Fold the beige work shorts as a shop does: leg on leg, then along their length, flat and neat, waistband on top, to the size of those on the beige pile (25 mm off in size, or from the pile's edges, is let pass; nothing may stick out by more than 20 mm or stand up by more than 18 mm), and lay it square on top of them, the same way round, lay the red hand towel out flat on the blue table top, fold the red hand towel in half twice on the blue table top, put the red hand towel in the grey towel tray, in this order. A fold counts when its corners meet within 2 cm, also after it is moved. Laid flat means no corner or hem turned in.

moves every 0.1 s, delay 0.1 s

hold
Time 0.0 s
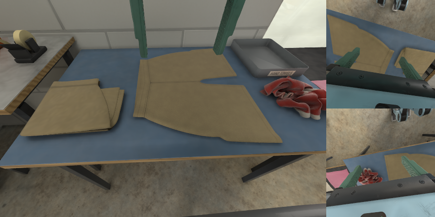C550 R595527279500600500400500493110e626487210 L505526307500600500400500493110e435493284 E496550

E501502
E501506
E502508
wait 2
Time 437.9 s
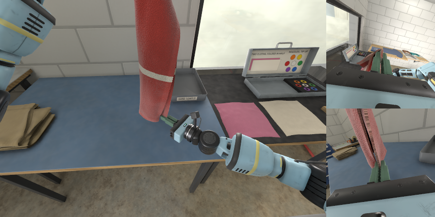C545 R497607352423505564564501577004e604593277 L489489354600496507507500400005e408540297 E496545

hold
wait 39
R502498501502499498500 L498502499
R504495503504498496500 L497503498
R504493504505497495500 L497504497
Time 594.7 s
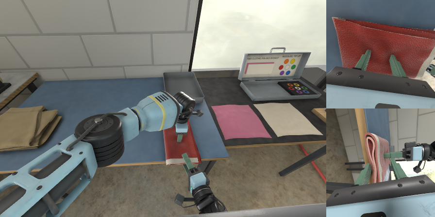C545 R521636317472521594488402518054e571620197 L517640347500600500499500400053e462566297 E496545

L499501496
L499501495
L499502494
L499502493
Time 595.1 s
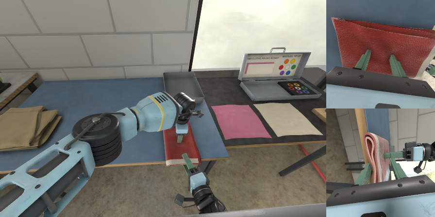C545 R521636317472521594488402518054e571620197 L517640346500600501500501400053e459567298 E496545

L499501493
L500501494
L500502495
L499502496
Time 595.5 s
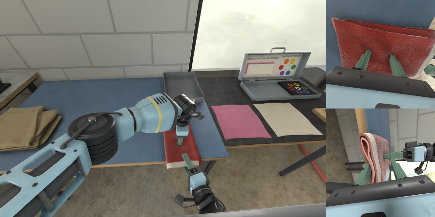C545 R521636317472521594488402518054e571620197 L517640343500600501500501400053e457567298 E496545

L499501497
hold
hold
hold
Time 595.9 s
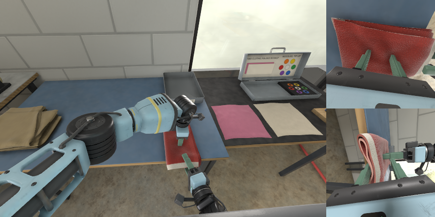C545 R521636317472521594488402518054e571620197 L517640342500600501500501400053e456567298 E496545

R500500500500500500503
R500501500500500501500
R501502500501500501503
R501503500501500501500
R500503500501500501503
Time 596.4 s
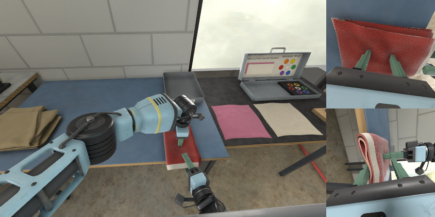C545 R521636317472520594489402518059e571619196 L517640342500600500500500400053e456567298 E496545

R501502501501500501500
R501502501501500501500
R501502500501500502500
R501502500
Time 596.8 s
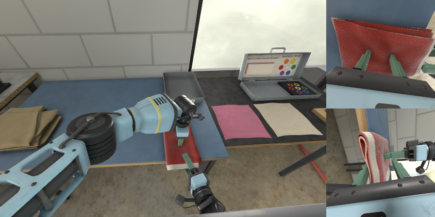C545 R521638317471518594491402516062e568619195 L517640342500600500500500400053e456567298 E496545

hold
R500501501501500500503 L499502500
R500500500
hold
